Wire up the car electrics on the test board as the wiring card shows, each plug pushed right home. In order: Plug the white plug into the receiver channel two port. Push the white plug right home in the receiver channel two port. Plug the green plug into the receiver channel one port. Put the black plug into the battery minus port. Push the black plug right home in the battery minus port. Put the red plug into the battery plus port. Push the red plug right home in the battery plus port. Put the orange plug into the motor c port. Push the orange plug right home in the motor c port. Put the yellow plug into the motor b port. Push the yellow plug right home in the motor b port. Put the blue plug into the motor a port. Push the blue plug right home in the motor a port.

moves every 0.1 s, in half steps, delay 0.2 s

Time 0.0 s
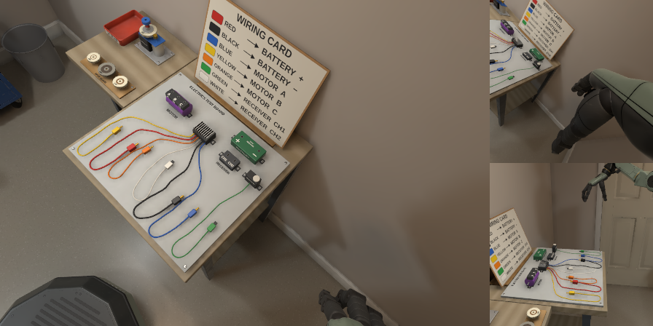C564 R535614238500600500546500589115t519487648i527625649m505626650r484626645e443582215

hold
B504500500
B515500500
B529500500
B540500499
B547500499
B549500499
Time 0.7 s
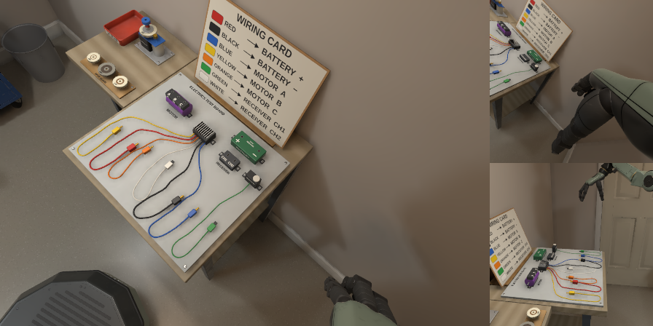C564 R538614245500600501546499589115t519487648i527625649m505626650r484626645e446582221

B545500499
B537500499
B526500500
B512500500
hold
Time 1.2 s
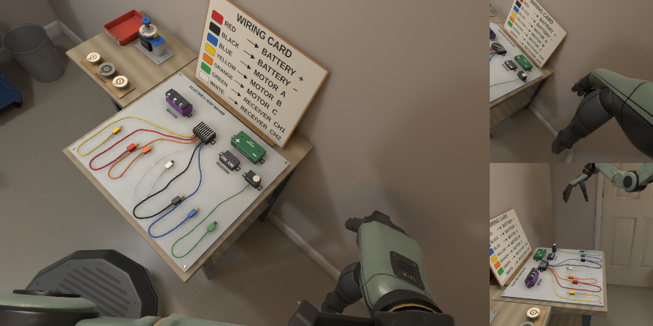C564 R550615267500600500546500589115t519487648i527625649m505626650r484626645e458582242

hold
hold
hold
hold
R501504502
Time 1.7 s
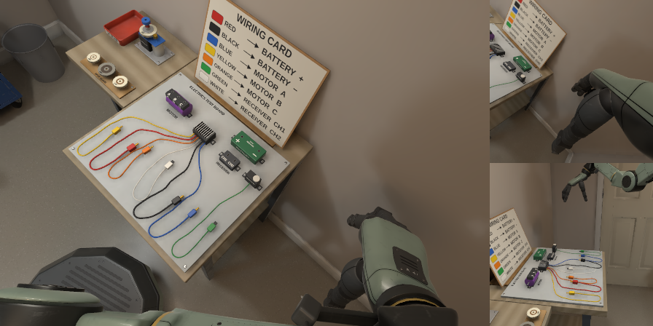C564 R550614267500600500546500589115t519487648i527625649m505626650r484626645e459582245

R499514498e500514500
R498528497e500532500
R499540498e500542500
R501540502e500540500
R501530502e500532500
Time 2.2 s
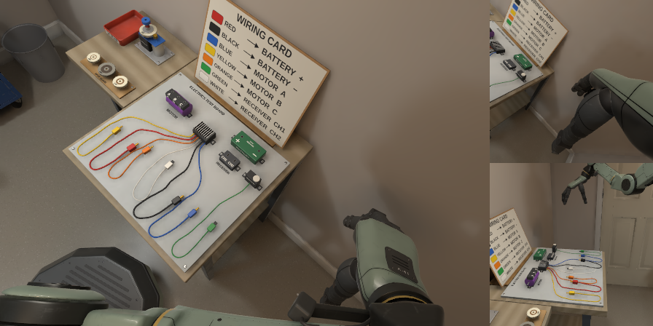C564 R550619267500600500546500589115t519487648i527625649m505626650r484626645e459585245

hold
hold
hold
hold
hold
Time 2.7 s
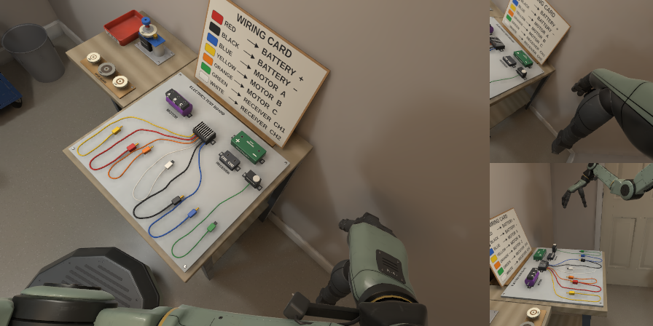C564 R550624267500600500546500589115t519487648i527625649m505626650r484626645e459592245

hold
Ri499500500m500492500r500498500
Ri496500500m500469494r500477500
Ri494500499m501441472r501439484
Ri494500499m502441447r502429448
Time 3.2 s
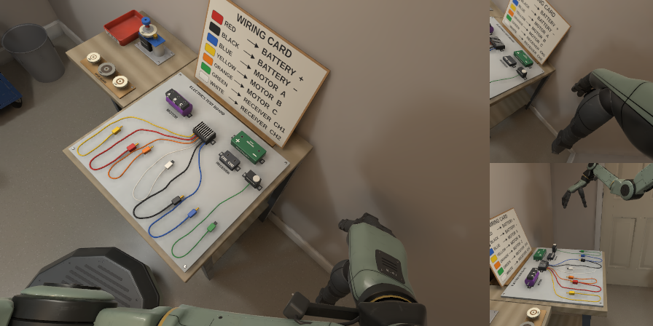C564 R550624268500600500546500589115t519487648i527625649m505619650r484624646e459592245

Rm502466455r502455439
Rm501489476r502487457
Rm501497492r501499487
Rm501499494r501500495
hold
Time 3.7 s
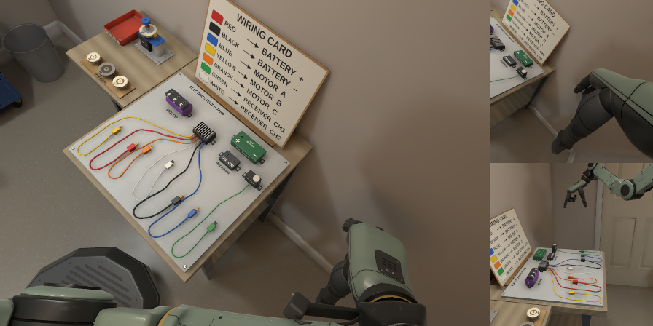C564 R550624268500600500546500589083t519487648i520625648m507553595r486548583e459592245

hold
hold
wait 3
R485506510503506501500t500501501i500494502
R468512520503514501500t500504501i500489502
R450518530506522501500t500508501i500487501
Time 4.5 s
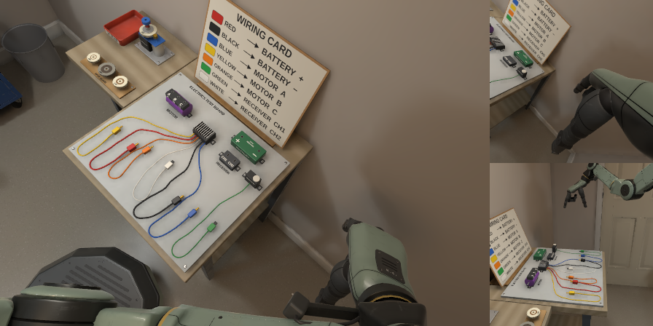C564 R550624268500600500547500588083t519487647i520625648m508552590r487548580e459592245

R440520537508530502500t500510501i500488500
R434526541510536500500t500510501i500490500
R429528545511540502500i500490497
R424530548512542504500t500504498i500490491
R418532550512544504500t500503498i501491486
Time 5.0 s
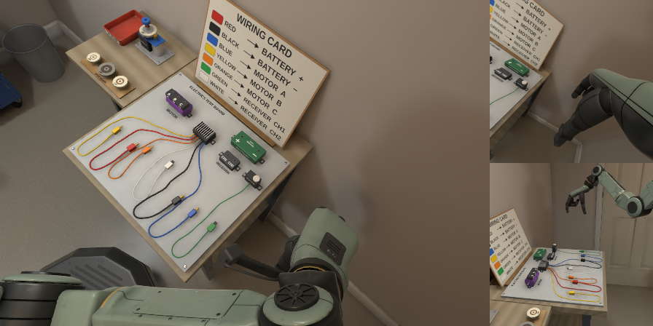C564 R535630277500600507569494572059t520500651i520605650m508552590r487548580e442609249

R414534552512546504500t500506499i502492484
R414536555513548501500t500508499i502492490
R414536555513548501500t500509495i502491496
R416536554514546503500t500511488i501490500
R419536551514544503500t502511482i501495500
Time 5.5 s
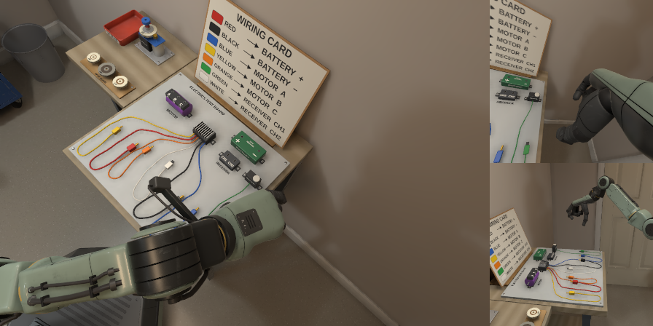C564 R512639292505598519594489534042t520509648i522588631m508552590r487548580e411627256

R425536550512542504500t502510486i500495500
R428534547511542502500t501509493
R430534546511540502500t500510498
R431534545511538502500
R436534544511538502500t501503500
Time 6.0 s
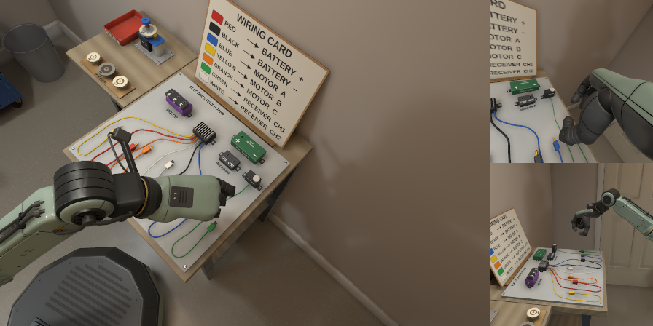C564 R490648306513596526599489491020t522527629i523578631m508552590r487548580e384632255

R438536543512538504500t501502500
R439538545512538504500t500500499
R437540546509538503500t500502498i501496498m500500498r500500499
R438546548509540503500t500501500i500500499m500500499r499500500
R440552551512540504500t500501500i500501500
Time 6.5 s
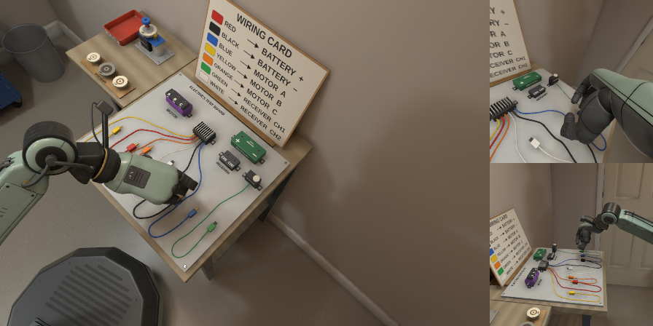C564 R473658318522593530589493455013t522533629i523578631m508552590r487548580e376633250

R451554546512536504500t500501501m500500501
R470552533508526504500
R488538521503514505500
R496518508502504503500
hold
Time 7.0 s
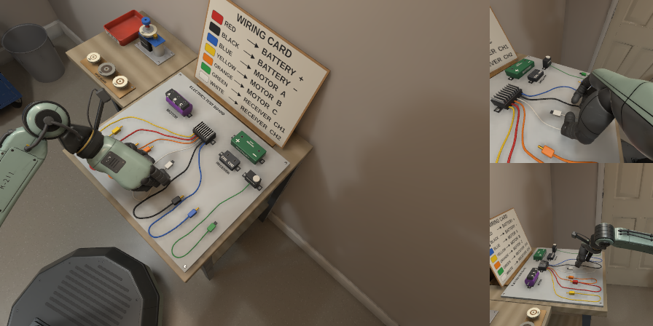C564 R460672330531591529570499429011t522535629i523578630m508552590r486548580e379633255

hold
hold
R514510510500498500500
R525518519500496500500
R524526517500496500500
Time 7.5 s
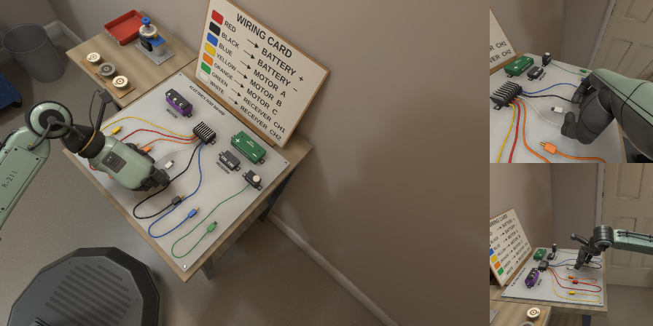C564 R460673330530591530570500429011t522535629i523578630m508552590r486548580e380632256

R516530513500496500500
R510526508
R504518502
R500510500
hold
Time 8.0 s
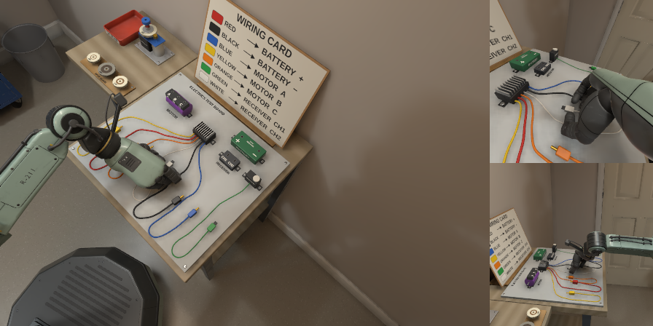C564 R465680334529591531572500431011t522535629i523578630m508552590r486548580e382632260

hold
hold
R499504498t499499500
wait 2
Rt499501501i500499501
Rt499504501i500496501
Ri500495500
Rt500504500i501495500
Ri501495500
Ri501495500
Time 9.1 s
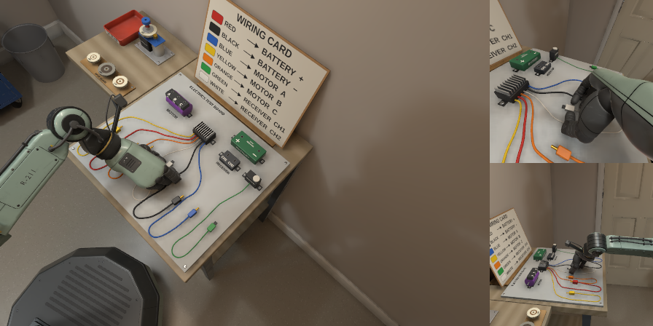C564 R465681334529590531572500431007t523537629i524575631m508552590r486548580e382632260

R502504499t499502500i500495500
Rt499503500i500495500
Rt499501500i500498499
Rt500505498i501493497m500500497r500500498
Rt501510496i502490495m500499496r501500496
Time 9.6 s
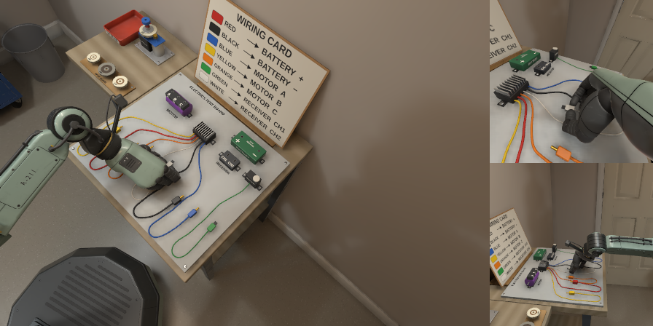C564 R465681334529590531572500431001t522540629i524569631m508552590r486548580e382632260

Rt501510495i502489494m500500496
Rm500500496r500500496
R497496502m500500496r500500497
R493486505t501510496m500500496r500500497
R484476511502504499500t501509496i502491495m500500496r500501497
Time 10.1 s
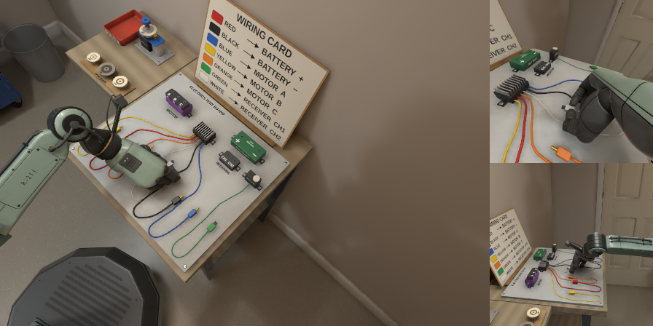C564 R465681334529591531572500431000t523541628i524568631m508552585r487548575e382632260

R472472522504510495500t500505498i501494497m500500496r500501497
R453478537507518493500t500504499m500500496r500501497
R440490547507522493500t500505498m500501497r500501497
R449504543505520494500t501507497i502493496
R464514530504516495500t501508497i502492496m500502499r500502499
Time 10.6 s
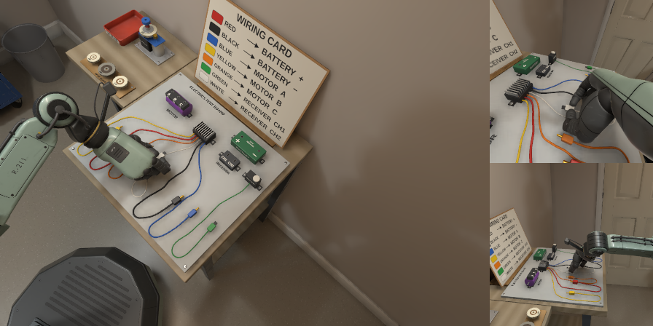C564 R459675339535589531566500425000t522541628i524568631m508552578r487549570e382632263

R481512515503508498500t501507497i501493496r500502499
Rt500505498i500494497
Rt500504498
hold
Ri501495498
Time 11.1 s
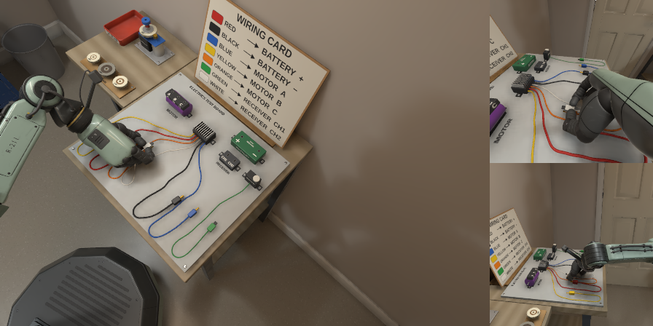C564 R450677346542586529557500418001t522541628i524568631m508554576r487552567e382631269

R500504500t501503499i501496498m500499501r500499501
R501506497i501497498m500499502r500499502
R501508497t501502499m500499504r500499503
R500510500m500499504r500499503
R498510501i500497499r500499503
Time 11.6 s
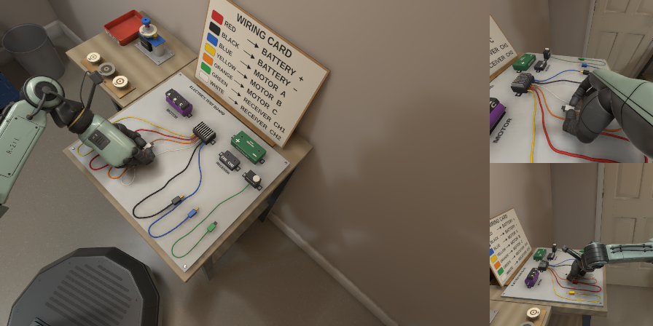C564 R451677346542586530557500418001t522541628i525568631m508554577r487551568e382631269

R500512500m500500502
R500514500
R500516500
hold
hold
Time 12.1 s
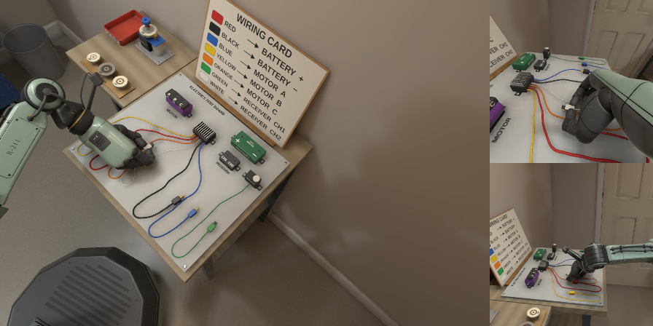C564 R450678346542586530557501418000t524541627i524568631m508553581r487550572e382631269

hold
R500514500t498501502
R498514501
R498514504
R496514505
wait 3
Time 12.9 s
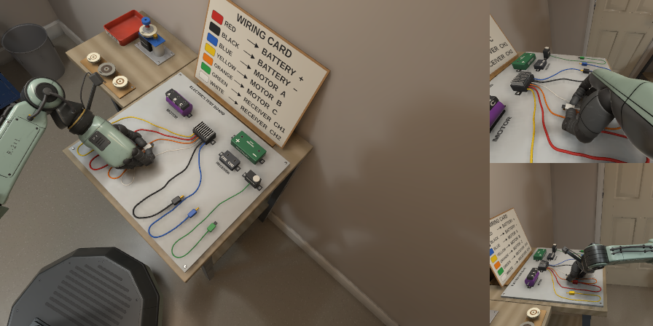C564 R450678346542586530557501418000t524542626i524569631m508553582r487550572e382631270

hold
hold
hold
R499496503
R499490503
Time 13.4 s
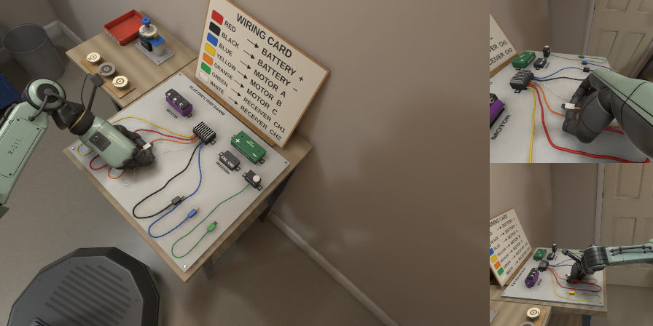C564 R450680346542586530557500418001t523540629i524568631m508553582r487550572e382631270

R498486501
R500484500
hold
hold
R500500500
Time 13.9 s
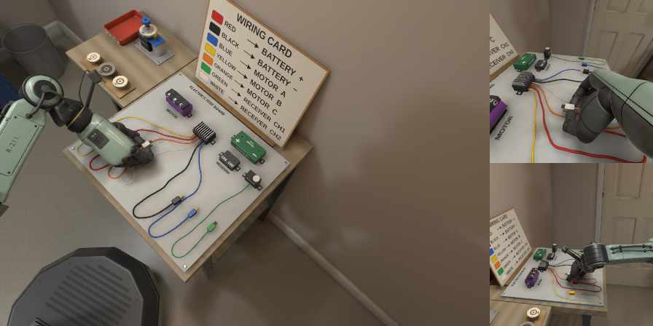C564 R450677346542586530557500418002t522540629i524568631m508553582r487550572e382631270

hold
R500498500t501504498i501496498m500500501r500500501
R502484499497498499500t501508497i502492496
R506466498493496500500t501511495i502489494m500500498r500500499
R515450497478486500500t501512495i502488494m500500496r500501497
R524442496464474501500t502513494i502488493
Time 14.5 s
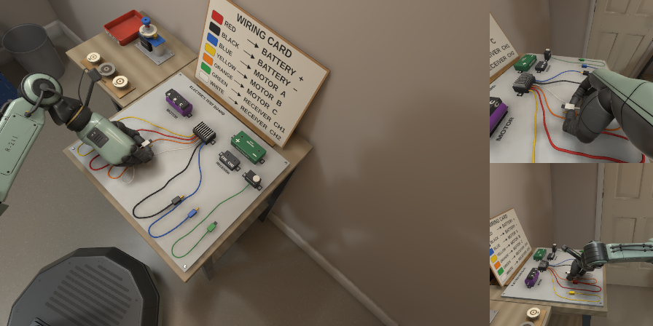C564 R450675346542586529558500418001t522540629i525568631m508553582r487550573e382631270

R533446492458468502500t503515493i503486492m500501497r500501497
R542452490455468502500t503518491i503484490r500501497
R548458491454468500500t504520490i504482489m500501498
R551466489454468500500t504522488i504480487
R555472488457468501500t504523487i504478485
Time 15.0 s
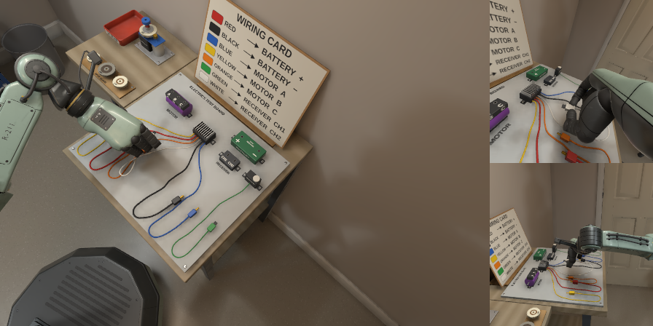C564 R457661344536593509575477438000t521541628i525567631m508554577r487551569e385630274

R559478491457468501500
R560486492457468501500t505523487
R561492494457468501500
R563498496454468500500
R563504496454468500500
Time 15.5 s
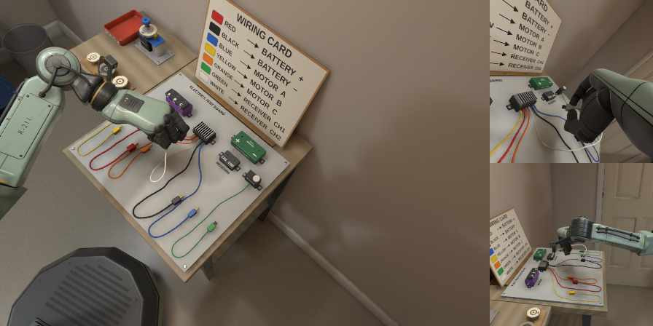C564 R473654340536591480589460478000t520542628i525567630m508554576r487552567e389629277

R562508498457468501500
R562514501457466501500
R560522502457466501500
R557528502457468501500
R554534504457466501500
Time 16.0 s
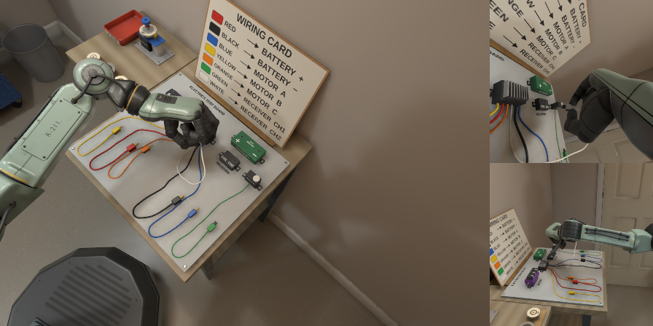C564 R491654338545577454589462524000t520542628i525567630m508554576r487552567e394627280

R551540503458466502500
R549544500465472502500
R543546499471476501500
R531542496484486501500
R519532492
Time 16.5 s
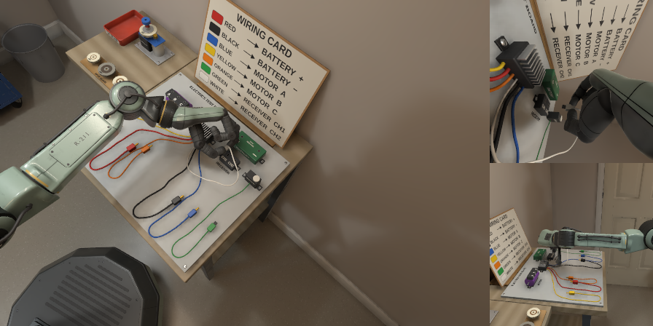C564 R507662338559556442577481560000t520542628i525567630m508554576r487552567e400626282

R511518495
R502506499502498499500t506519490i504481488m500500499r500500499
Rt505515493i503485491m500501497r499501498
Rt504511495i502488493
R500500500t503510496i502489494m500500499
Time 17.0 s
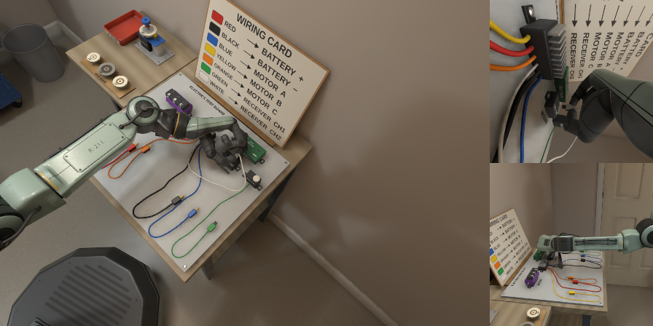C564 R512669337562552442574486566000t521542628i525567631m508554576r487552567e402625282

Rm500499501r500500501
R502504499
R501510497
R501510497
R499510498
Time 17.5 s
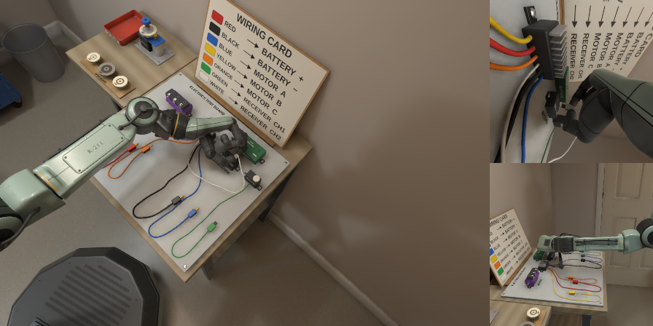C564 R512670337563552442573486567000t522541629i525567631m508554574r486553567e402625282

R500508500
R498510501
R497510499t503514493i503487492m500500501r500499500
R497514499t503517492i503485491
R498516497t504519491i504483489
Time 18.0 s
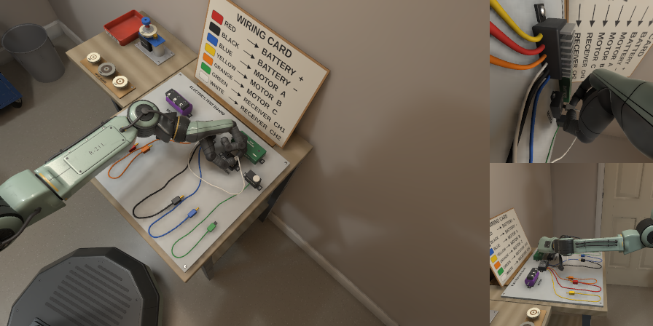C564 R512672336563552442573485566000t521541628i525567631m508554574r486553567e402625282

R496518498t505520490i503481488
R495520496t506522488i504479486
R497522495t507523487i505478485
hold
Rt508522488
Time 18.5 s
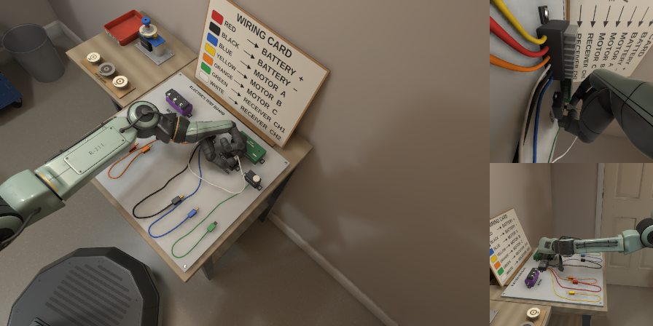C564 R512673337563552443573485566000t519542628i525567630m508554575r486552567e402625282

hold
hold
R498516497
R496520498
R496522498
